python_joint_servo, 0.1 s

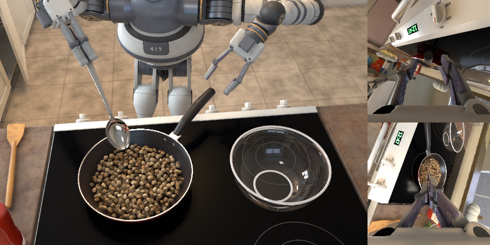R joints 159 36 72 78 -48 -67 92, 505 -100 237, 44 53 -73, 60 43 68, 2. L joints 151 84 75 124 -69 -55 23, 418 222 111, 58 -58 -58, 47 81 -34, 56. Torso joints 396. Camera 1236 187 781, -70 -5 -71, -8 100 0
right.servo_j([2.771, 0.627, 1.248, 1.357, -0.830, -1.171, 1.613])
right.gripper.move(0.002)
left.servo_j([2.642, 1.461, 1.311, 2.166, -1.200, -0.955, 0.393])
left.gripper.move(0.056)
torso.move(0.396)

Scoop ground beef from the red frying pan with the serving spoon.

right.servo_j([2.770, 0.628, 1.249, 1.360, -0.830, -1.168, 1.613])
right.gripper.move(0.000)
left.servo_j([2.542, 1.412, 1.345, 2.166, -1.257, -0.892, 0.432])
